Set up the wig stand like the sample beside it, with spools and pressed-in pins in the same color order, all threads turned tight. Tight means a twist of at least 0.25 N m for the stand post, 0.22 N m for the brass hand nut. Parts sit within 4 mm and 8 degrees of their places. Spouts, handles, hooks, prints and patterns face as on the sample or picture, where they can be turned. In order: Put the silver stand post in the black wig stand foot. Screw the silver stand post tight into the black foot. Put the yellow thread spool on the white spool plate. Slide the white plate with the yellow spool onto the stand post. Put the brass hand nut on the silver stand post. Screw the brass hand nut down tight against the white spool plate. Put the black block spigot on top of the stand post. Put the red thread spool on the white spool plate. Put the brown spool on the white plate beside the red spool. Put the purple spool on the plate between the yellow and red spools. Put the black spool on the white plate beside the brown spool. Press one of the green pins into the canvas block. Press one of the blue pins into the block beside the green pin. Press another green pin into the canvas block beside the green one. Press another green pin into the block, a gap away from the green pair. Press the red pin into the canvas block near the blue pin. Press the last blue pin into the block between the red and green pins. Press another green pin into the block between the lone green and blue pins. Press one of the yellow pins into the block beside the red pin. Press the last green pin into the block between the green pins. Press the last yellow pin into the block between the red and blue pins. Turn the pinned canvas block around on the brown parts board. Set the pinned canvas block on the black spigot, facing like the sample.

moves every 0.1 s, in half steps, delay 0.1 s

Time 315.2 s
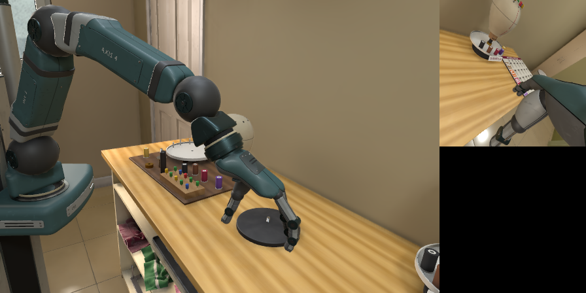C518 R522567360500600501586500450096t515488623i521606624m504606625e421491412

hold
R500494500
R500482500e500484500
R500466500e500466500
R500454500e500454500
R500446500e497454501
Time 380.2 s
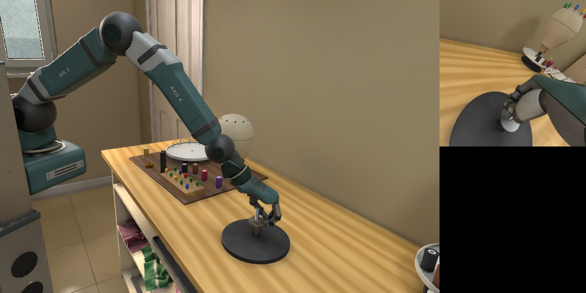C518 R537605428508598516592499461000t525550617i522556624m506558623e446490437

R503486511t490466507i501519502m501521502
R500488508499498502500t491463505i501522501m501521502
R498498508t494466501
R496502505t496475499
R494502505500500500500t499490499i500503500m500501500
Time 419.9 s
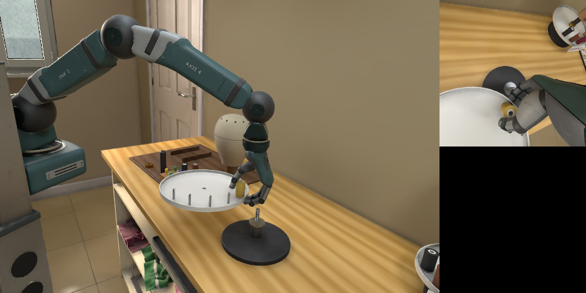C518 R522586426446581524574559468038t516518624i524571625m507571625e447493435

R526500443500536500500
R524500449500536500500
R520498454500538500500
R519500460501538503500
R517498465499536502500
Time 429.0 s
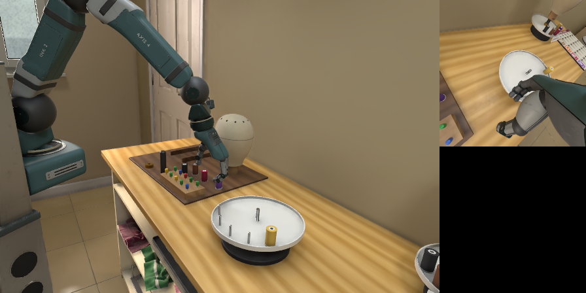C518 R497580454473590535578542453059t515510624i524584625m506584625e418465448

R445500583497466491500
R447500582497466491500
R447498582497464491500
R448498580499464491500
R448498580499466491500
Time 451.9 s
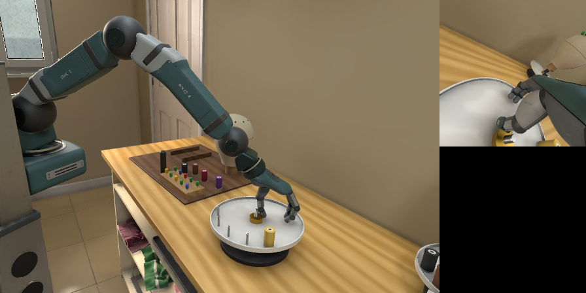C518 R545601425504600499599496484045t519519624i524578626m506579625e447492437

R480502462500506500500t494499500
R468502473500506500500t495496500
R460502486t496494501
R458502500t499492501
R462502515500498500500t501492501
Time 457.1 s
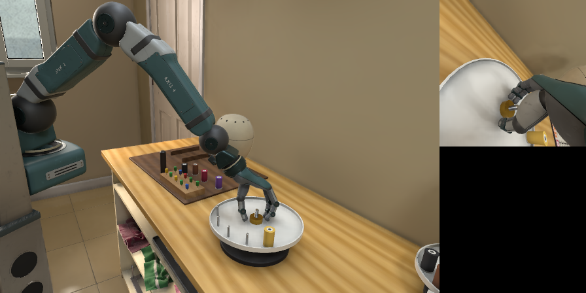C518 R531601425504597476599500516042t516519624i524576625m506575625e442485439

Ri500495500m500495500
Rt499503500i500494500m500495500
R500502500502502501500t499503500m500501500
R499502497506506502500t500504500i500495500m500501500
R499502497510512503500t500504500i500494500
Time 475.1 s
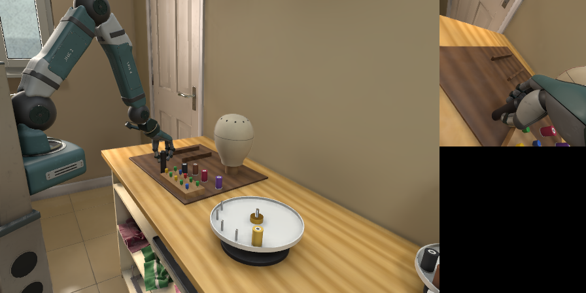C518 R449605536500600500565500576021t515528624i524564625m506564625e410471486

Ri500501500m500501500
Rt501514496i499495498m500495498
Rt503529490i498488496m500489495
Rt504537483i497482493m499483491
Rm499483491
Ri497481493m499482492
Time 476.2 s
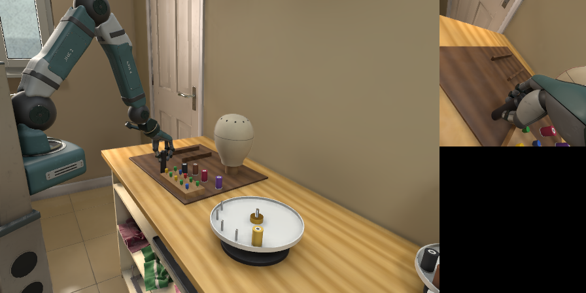C518 R449605536500600500565500576015t516532624i525563625m507563625e410471486

R521450473500508500500
R535442454500514500500
R549440436500520500500
R557440423500524500500
R561440418500526500500
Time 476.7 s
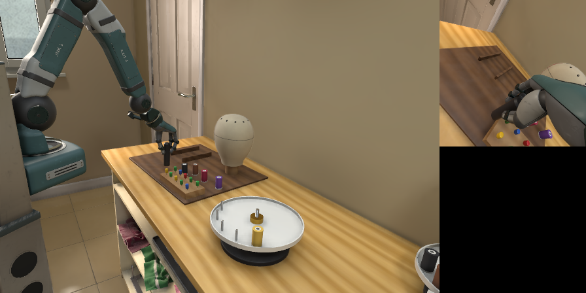C518 R455592527500600500572499569015t516532624i525563625m507563625e405464474

R561442416499526502500
R563442417497526501500
R564444415498526499500
R565444413498526499500
R567448412500526500500
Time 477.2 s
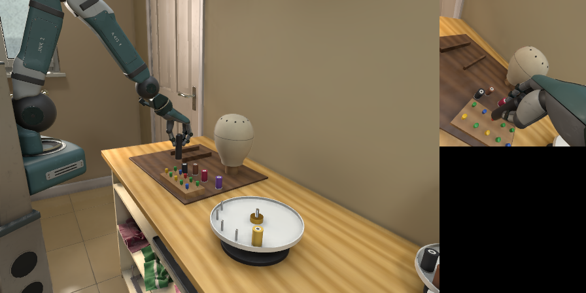C518 R470577507500600500586500551015t516532624i525563625m507563625e397458460

R568456410500528500500
R571464407498528499500
R572476403498526499500
R572484401498526499500
R572494401498526499500
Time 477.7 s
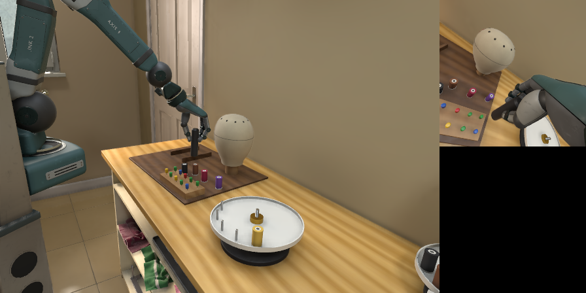C518 R486567486500600500596500529015t516532624i525563625m507563625e396457454

R572498401499526497500
R572502401499524497500
R572500401498524499500
R572500401498522499500
R571502400498520499500
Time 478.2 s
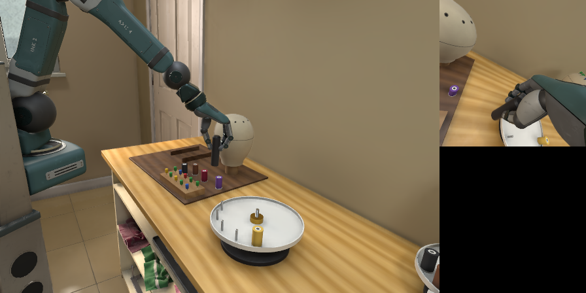C518 R504566462500600500600500507015t516532624i525563625m507563625e406460451

R571502400498520499500t505533484m498481490
R571502400501520498500
R569502404499518497500
R566506407498516499500
R559512418498512499500
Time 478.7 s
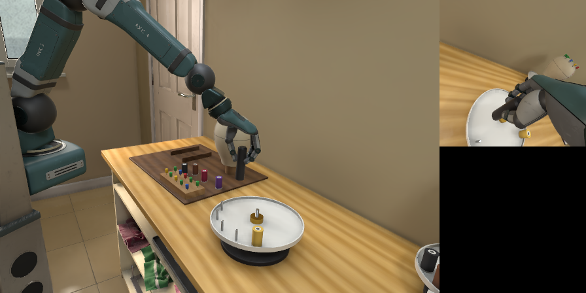C518 R522566438500600500599500490015t517532624i525563625m504562624e419466444

R548520433498510499500
R528526456
R513530479501504498500
R505520491t501527489i496483493m501486493
R501508496t500523492i496485495m501488495
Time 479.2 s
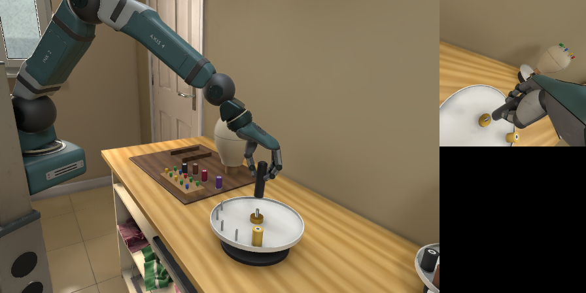C518 R532571424500600500598500482015t518532624i525563625m504562624e429473439

hold
Rt501524491
hold
Rt502526490
hold
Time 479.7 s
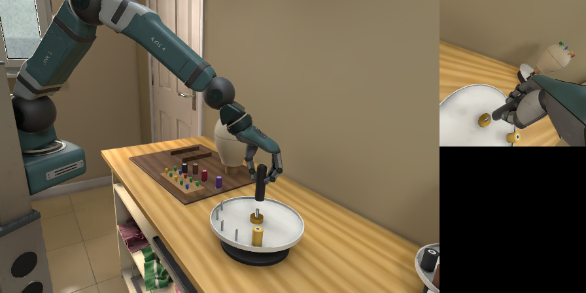C518 R532572424500600500598500482016t516531624i524562625m505561625e430473439

Rt502527489i497485494m501487494
Rt502528489
Rt502529488i497484494
R499502502t502530488
R498516506t502531487m499486493
R495530509500498500500i498483494
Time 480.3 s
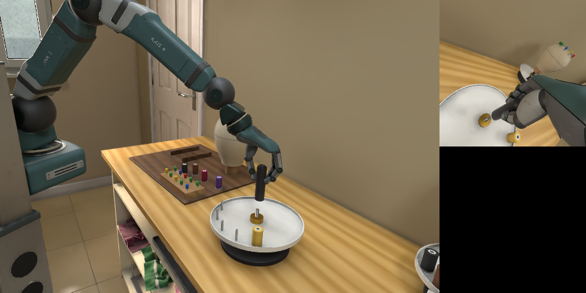C518 R532573424500600500598500482016t516531624i523562625m507562625e430473439

R496534507t502532486i498483493m499485493
R496528505
R499518502t503533485i496482493m499484492
Rt503534485
R500500500t503534484i496482493
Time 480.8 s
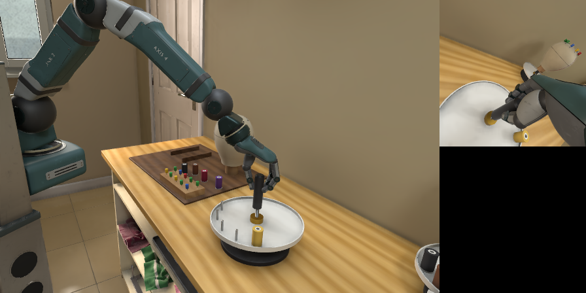C518 R532580425500600500599500483016t516531624i524561625m507562625e432475439

Rt504535484m498483492
Rt504535483
hold
R500502500
R500506500
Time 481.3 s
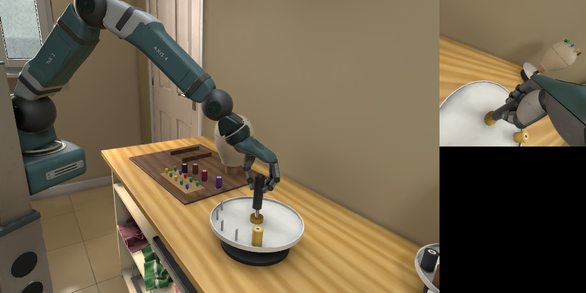C518 R532580425500600500598500483016t516531624i524562625m506562625e432475439

R500510500
R500512500
R500512500
R500500500
hold
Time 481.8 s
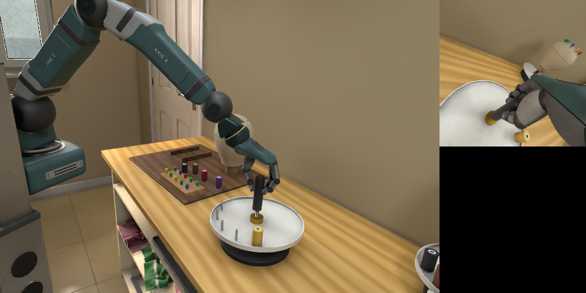C518 R532581425501600500598499483016t516531624i524562625m506562625e433476439

hold
hold
hold
hold
R501482498
R503464497
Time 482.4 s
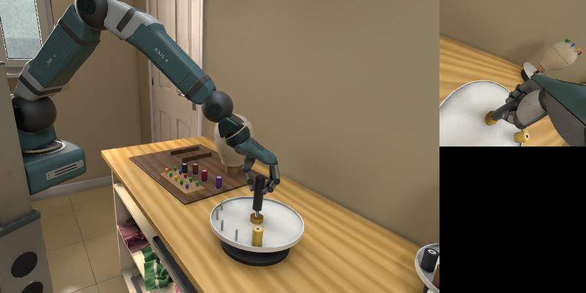C518 R532581425500600500598500483016t516531624i524562625m506562625e433476439

R506456495
R503464497
R503478497
hold
Rt503534485i497480492m499482491
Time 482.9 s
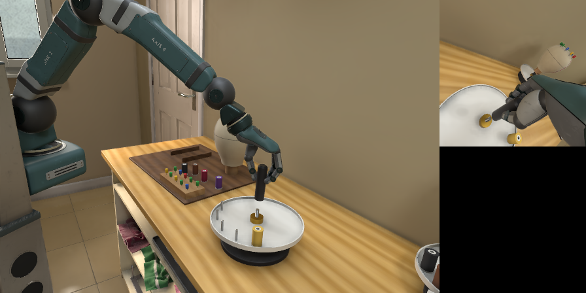C518 R533572424500600500598500483016t516531624i524562625m506562625e430473439

hold
hold
hold
hold
R499516504
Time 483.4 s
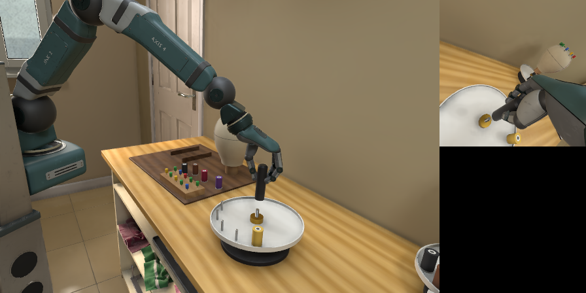C518 R533572424500600500598500483015t515531624i524561625m505562625e430473439

R496532505
R496538505
R499530502
R497518501
hold
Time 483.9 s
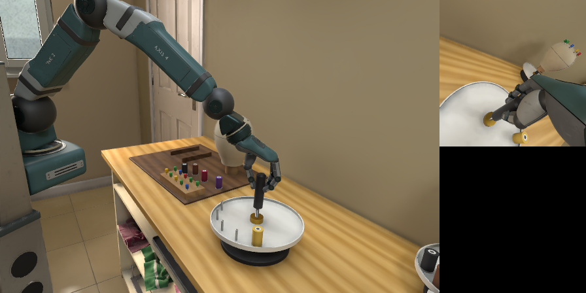C518 R532579425500600500598500483015t515531624i524561625m505562625e432475439

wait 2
R500500500
R500504500
R500508500
R500512500
R500512500
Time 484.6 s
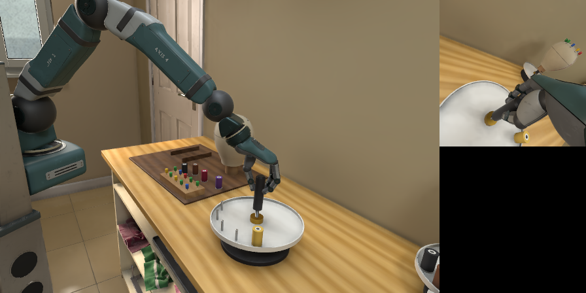C518 R532580425500600500598500483015t515531624i524561625m505562625e433476439

R500512500
R500512500
R500512500
R500510500
R500506500
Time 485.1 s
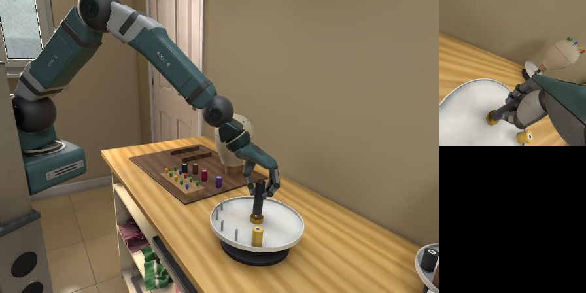C518 R532584425500600500598500483015t515531624i524561625m505562625e434477439

hold
hold
R500500500t505534484i496480491
R500506500
R500512500
R500518500
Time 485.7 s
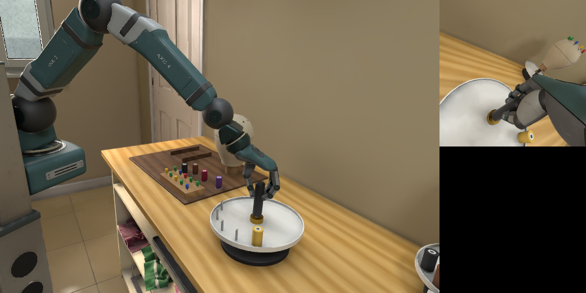C518 R532585425500600500598500483015t515531624i524561625m505561625e435478438

R500524500
R499528502
R499534502t505536483i497484493m501484492
hold
R499532502
